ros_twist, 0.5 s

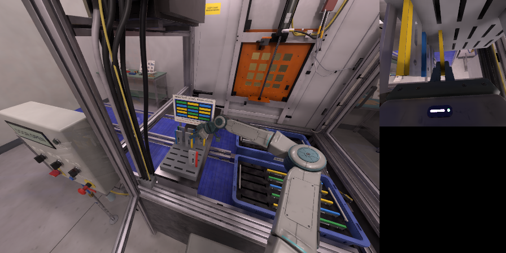R 606 333 1098, 5 76 -65, -100 6 0, 9. Base. Head 16 35. Camera 8 174 1615, 78 23 -58, 28 -96 0

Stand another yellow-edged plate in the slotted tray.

twist: {linear: {x: -0.001, y: -0.004, z: 0.098}, angular: {x: 0.00, y: 0.00, z: 0.00}}
gripper: {position: 0.000}
cmd_vel: {linear: {x: 0.000, y: 0.000}, angular: {z: 0.000}}
head: {pan: 0.00, tilt: 0.00}
